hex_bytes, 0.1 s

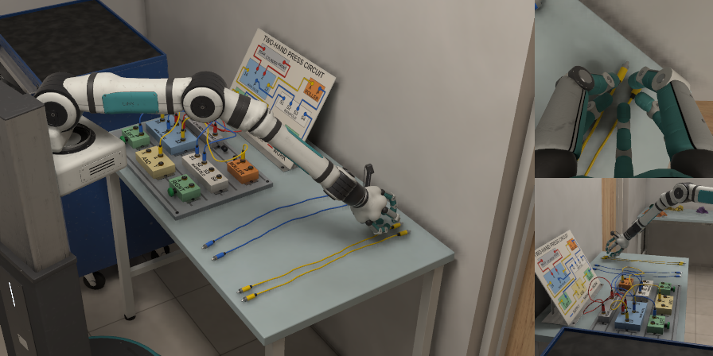R 335 1293 1754, 59 71 39, 34 22 -92, 29, tips 0 -22 147, 21 -7 147, 13 18 147, -14 18 147, -22 -7 147. Base. Camera 1346, 0 55 83, 100 0 0

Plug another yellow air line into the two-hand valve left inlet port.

7FE80786B800800800D0E800800800800800800800800800800800800800800800800800800
